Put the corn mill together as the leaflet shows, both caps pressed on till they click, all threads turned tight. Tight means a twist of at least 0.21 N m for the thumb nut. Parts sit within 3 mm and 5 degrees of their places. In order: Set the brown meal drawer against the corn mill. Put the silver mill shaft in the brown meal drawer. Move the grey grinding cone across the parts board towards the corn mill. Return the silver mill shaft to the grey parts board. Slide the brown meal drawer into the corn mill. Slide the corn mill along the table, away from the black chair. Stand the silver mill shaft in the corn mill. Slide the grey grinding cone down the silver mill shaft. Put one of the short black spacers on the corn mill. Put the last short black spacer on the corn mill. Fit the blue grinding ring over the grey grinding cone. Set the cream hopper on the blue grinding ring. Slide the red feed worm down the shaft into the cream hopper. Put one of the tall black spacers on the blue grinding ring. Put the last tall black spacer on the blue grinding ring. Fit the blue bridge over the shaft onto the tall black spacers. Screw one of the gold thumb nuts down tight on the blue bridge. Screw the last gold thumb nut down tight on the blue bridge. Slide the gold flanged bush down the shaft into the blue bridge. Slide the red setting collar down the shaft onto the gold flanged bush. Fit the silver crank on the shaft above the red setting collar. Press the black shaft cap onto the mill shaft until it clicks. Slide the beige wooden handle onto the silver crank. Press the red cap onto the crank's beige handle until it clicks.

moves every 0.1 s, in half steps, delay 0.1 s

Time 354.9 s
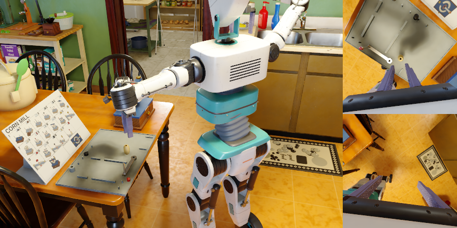C529 R595632710500600500586500551128e655581669 L441714581500600500447500585038e454627510

L501526452500464500500
L503528453500464500500e536500472
L501528452500464500500e535498476
L500526454500464500500e535496476
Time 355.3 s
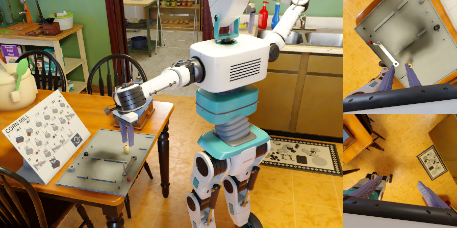C529 R595632710500600500586500551128e655581669 L442721571500600500426500567038e462626503

L501526452500464500500
L501526452500464500500
L501526452500464500500
L501524457500468500500
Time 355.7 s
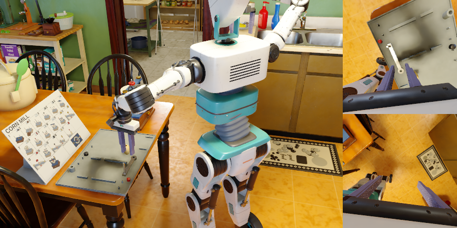C529 R595632710500600500586500551128e655581669 L442726560500600500410500544038e469625499

L501518468500476500500
L501512478500484500500
L500506489498490499500
hold
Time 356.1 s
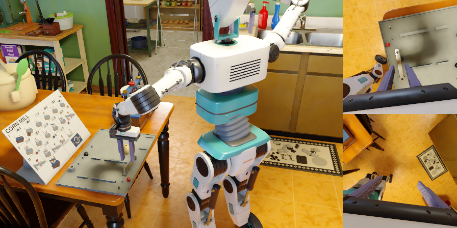C529 R595632710500600500586500551128e655581669 L442731553500600501403500526038e474624497

hold
L500500500
L500502500
L500516500
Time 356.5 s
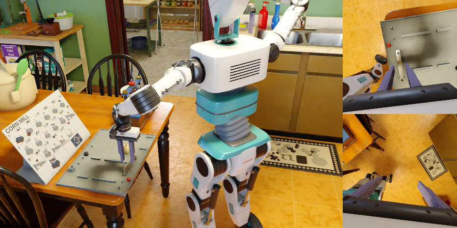C529 R595632710500600500586500551128e655581669 L442731553500600500403500524038e473624497

L499530502e488512503
L499538502
L500538500
L501530498
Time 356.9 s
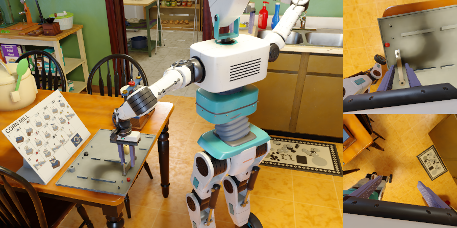C529 R595632710500600500586500551128e655580669 L442737553501600500403501524038e470626498

L500518500
L500508500
hold
hold
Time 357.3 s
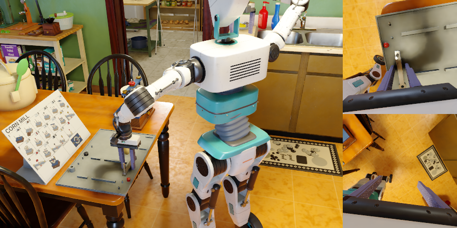C529 R595632710500600500586500551128e655581669 L442741553500600500403500524038e468627500

L500500500500502500462
hold
hold
hold
hold
